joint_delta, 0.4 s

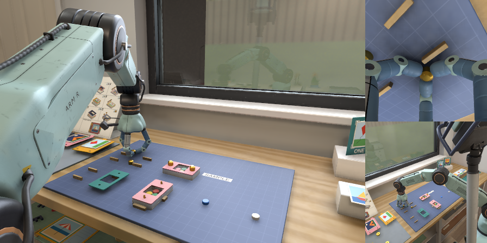R joints -45 49 57 -9 66 12, 444 461 10, 0 0 -100, 81 59 0, 13, tips 0 -14 132, 13 7 132, -13 7 132. Torso joints 152. Base. Camera 6 -218 338, 69 68 -26, 70 -71 0

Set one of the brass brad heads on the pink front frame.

R515403628500467490487t500501499i497499498m504498499
